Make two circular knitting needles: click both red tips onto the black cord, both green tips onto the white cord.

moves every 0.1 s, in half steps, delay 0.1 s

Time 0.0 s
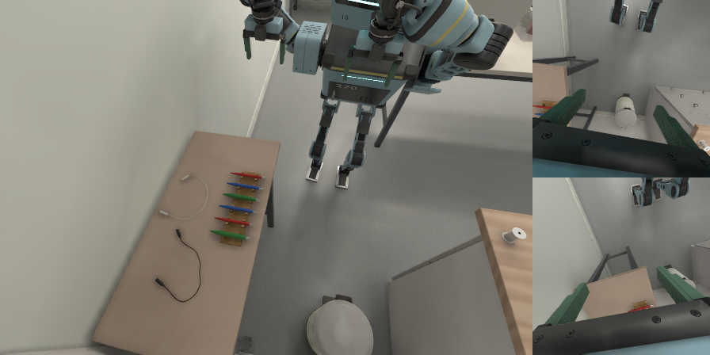C557 R492616448500600499595500469110e477587520 L567613406500600500595500470110e638590408

hold
L500502500
R500502500e498496501 Le501496498
Re497490503 Le505492496
Re495484504 Le507486494
R500502500e493482504 L500502500e507484494
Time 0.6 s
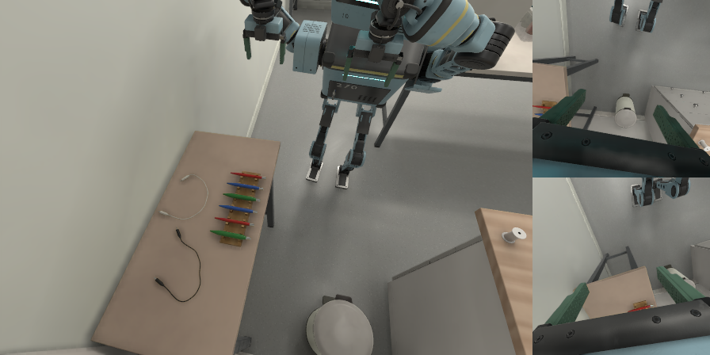C557 R492616448500600499595500469110e477586520 L567613406500600500595500470110e638589407

Re491478505 Le509480493
Re491476505 Le509478493
Re491474505 Le508478491
Re491474505 Le508478491
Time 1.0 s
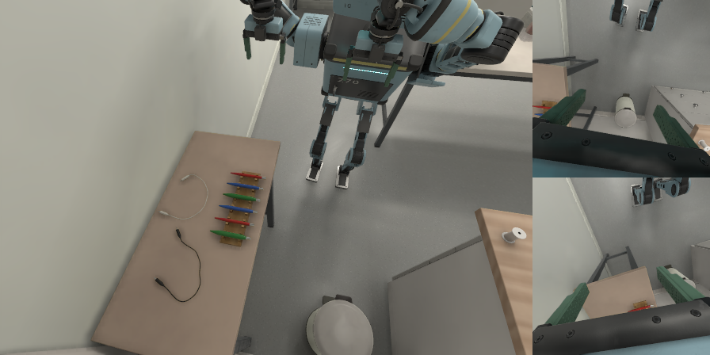C557 R492616448500600499595500469110e475582521 L567613406500600499595500470110e640584406

R500502500e491474505 Le509476493
Re493474504 Le507476494
R500500500e493474504 L500500500e507478494
Re495478504 Le505480496
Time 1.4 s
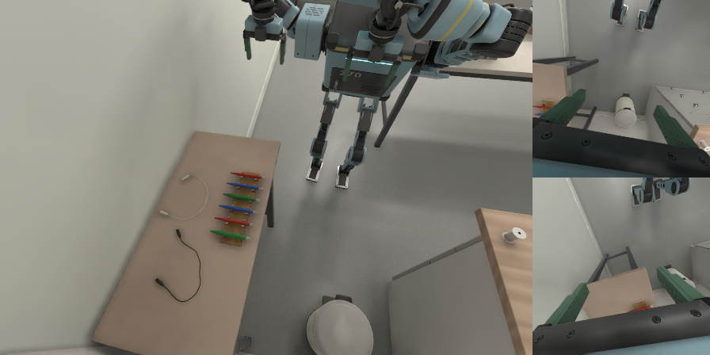C557 R492617448499600499595500469110e473574522 L567613406500600499595499470110e642578404

Re494482502 Le505484496
R501498502 L500500500
Re499490502 L500498500e502490499
L500498500
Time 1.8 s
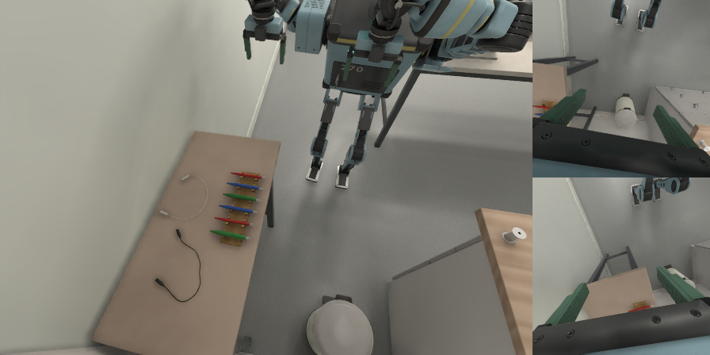C557 R492617448500600499595500469110e473572523 L567613406500600500595499470110e642576404

hold
hold
hold
R492508502 L502504493500490500500
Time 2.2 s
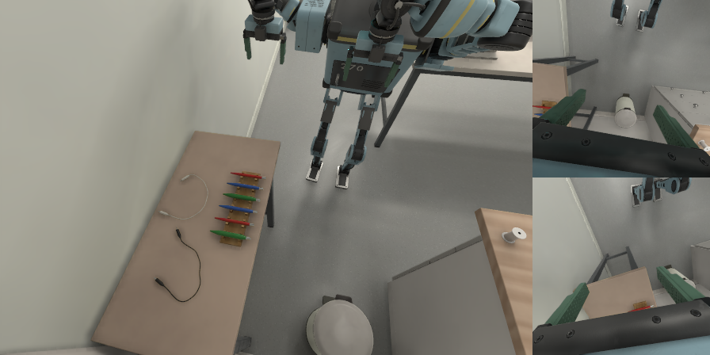C557 R492617448500600499595500469110e473571523 L567613406500600500595500470110e642575404

R483520507 L508514483500478500460
R468540513498500501500 L515528466500468500460
R455556519496500501500 L520538453500464500460
R445570524496500501500 L523546443500462500460
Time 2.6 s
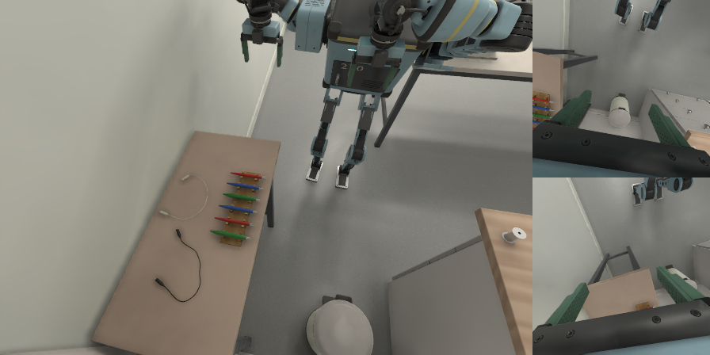C557 R487623450499600498595500469110e468580526 L570617401500600500599500487079e646578401

R441574525 L527548440500464500461
R454560520498500501500 L521540450500472500500
R469544515 L517528464500480500500
R475534513499500502500 L513522471500484500500e513504496
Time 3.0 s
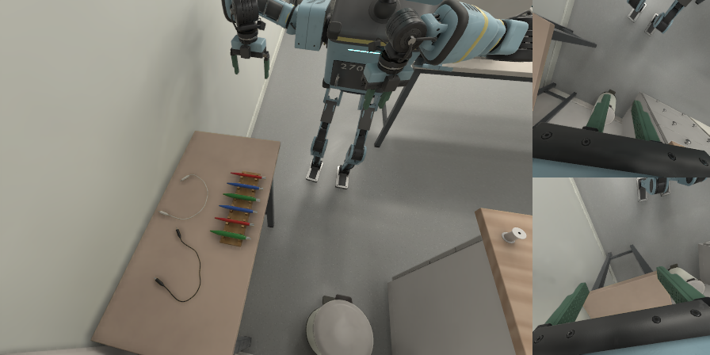C557 R476637455499600496595499469110e461598532 L574626390500600500599500511032e651582398

R472534512499500502500 L513522473500484500500
R476536509e491558511 L513522471500484500500
R482542509500502500500e505510524 L513528467500482500500
R486544510498506501500e515474531 L517530464500478500500
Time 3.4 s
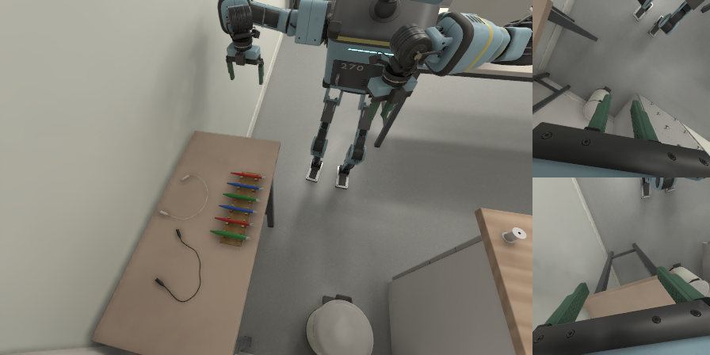C557 R471643457499600495595500469110e459609533 L577631384500600500598500521032e653583397

R489548512499506502460 L518532462500476500500
R503560510500508500460 L522540452500472500500
R520570505500510500460 L525548441500466500500
R541568497498512501460 L527552434500464500500
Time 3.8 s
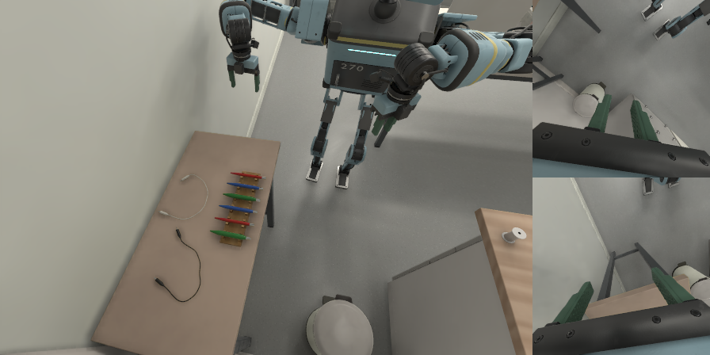C557 R470656459498600495593500464080e462604538 L582639374500600500591500542032e656589395

R560554491500512500460 L527554434498464501500
R577534484502510499473 L527552436498462501500e510524491
R590518479502510499500 L529552435500462500500e506524492
R595508475500512500500e479642404 L527552436500462500500e504528491
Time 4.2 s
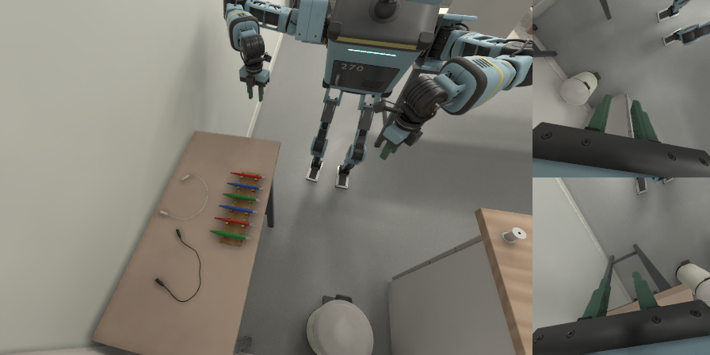C557 R484666457497600495590500456031e457620529 L588650360500600500576500565032e658595392

R596502473502512499500e494618385 L527554436500464500500e496530493
R600498471502510499500e505582372 L527550436500464500500
R602502473502510499500e513552370 L527554436500464500500
R602502473501512498500e518522374 L527550440498462501500
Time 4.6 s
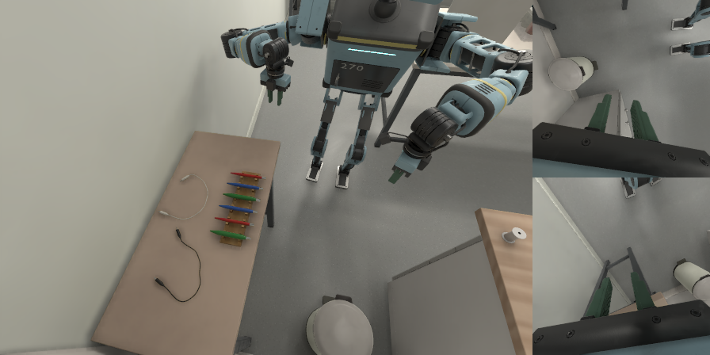C557 R505667451497600496586500449031e457639503 L594662346500600501555499583032e656602390

R602502473503512497500e524500374 L524546445498462501500
R603500475503512497500e533484376 L518532460498468501500
R603500475501512498500e541472380 L511522474500470500500
R602502473501512498500e547460387 L506510486500452500500
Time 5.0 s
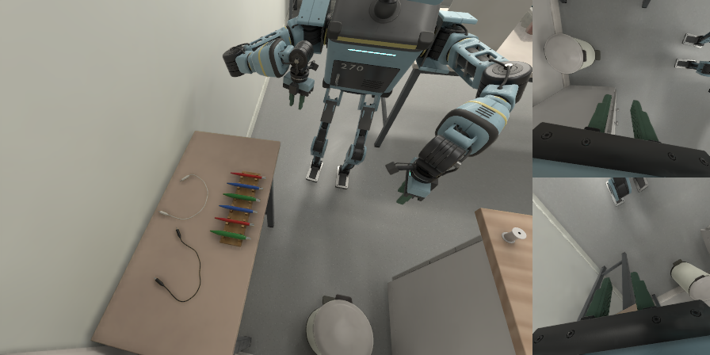C557 R524668445498600498582500443031e462639482 L598670337500600500535500594032e654607390

R601502473501512498500e555450393 L501504496500430500500
R595502475501512498500e555446407 L500500500500416500500
R587502477501512498500e560458418 L501500502500414500500
R566500483501510498500e548480443 L500496500500440500500
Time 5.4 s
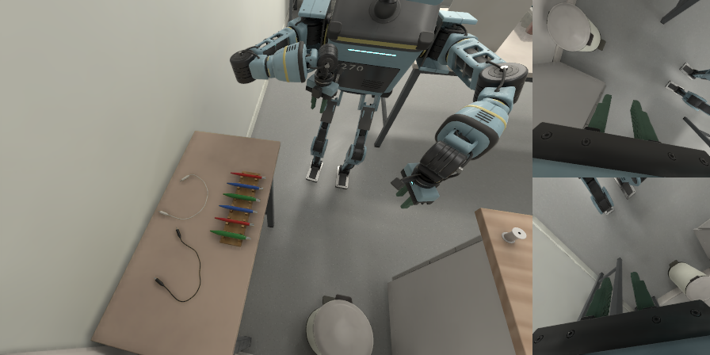C557 R548668439499600499576500435031e476627454 L599672335500600500480500598032e653607390

R541500490501508498500
R519500495 L498498501500496500500
hold
R502500499
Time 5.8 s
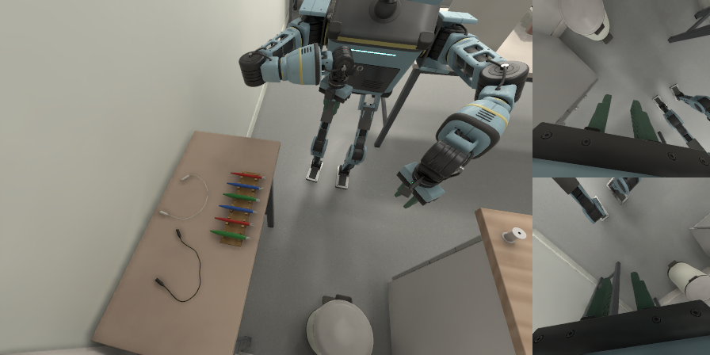C557 R556668437499600500573500431031e481626450 L599671335500600500462500593032e653606390

hold
hold
B502501497
B507504492
B514508485
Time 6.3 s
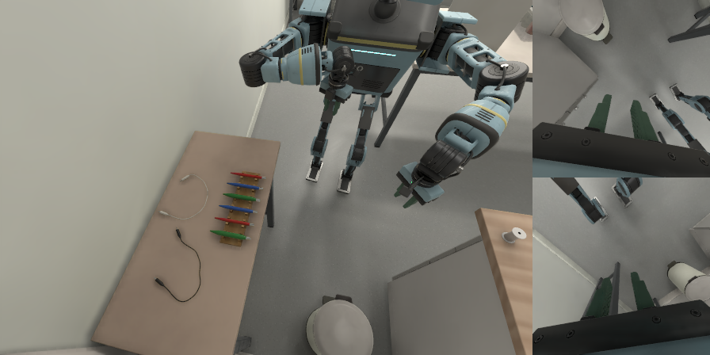C557 R556668437500600500572500431031e481626450 L598671335500600500463500593032e652606388

B521512478
B527516471
B533519464
B538521459
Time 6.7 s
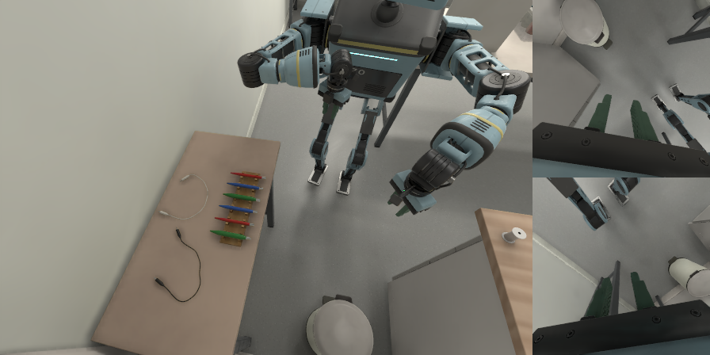C557 R553668430500600500567500426031e479626448 L588671325500600500470500595032e644606372

B543524453
B548526448
B552528444
B556530440
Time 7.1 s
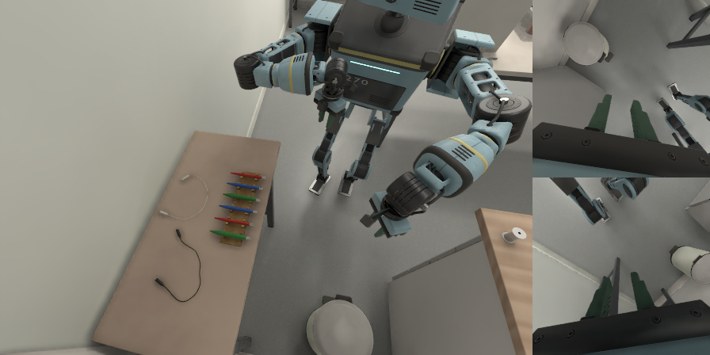C557 R547668418500600500557500418031e476626445 L568671310500600500482500598032e632606352

B559531437
B561532434
B563533432
B564534431
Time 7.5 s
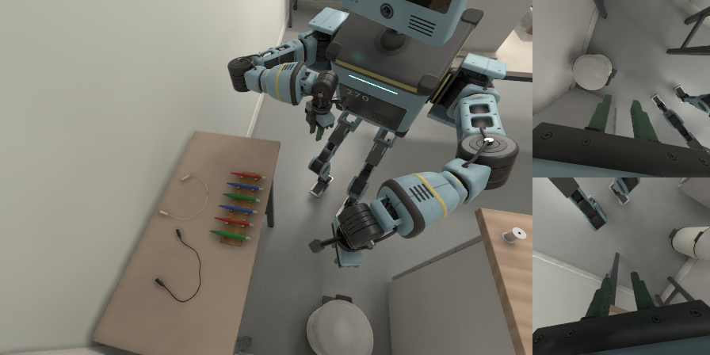C557 R533668400500600500539500408031e469626442 L531671290500600500503500600032e598606314

B565534430
B565533431
B564533432
B562532433
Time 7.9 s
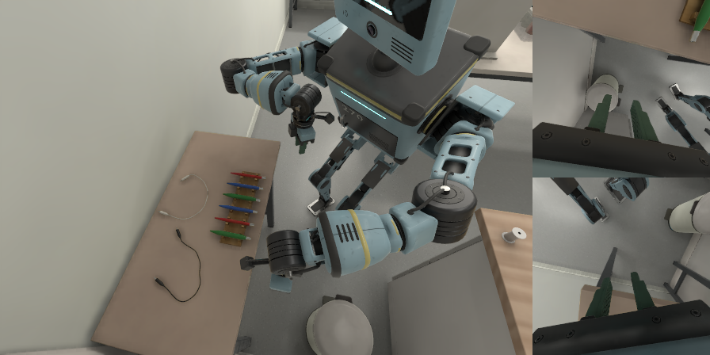C557 R519668388500600500521500402031e464626440 L497671279500600500521500598032e572606294

B560532435
B557530439
B553528443
B549526447
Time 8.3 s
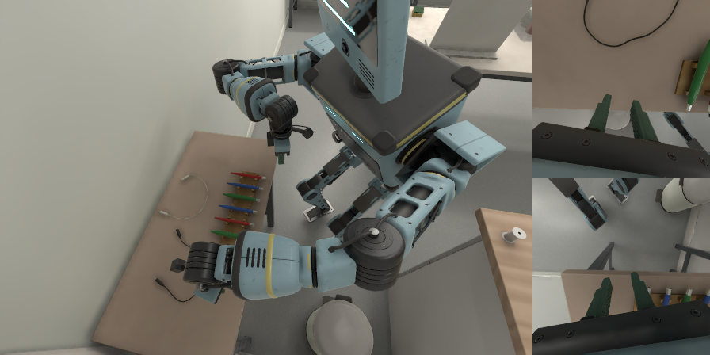C557 R498668376500600500500500400031e455626440 L454671275500600500542500591032e526606272

B544525452
B539522457
B534519463
B528516469
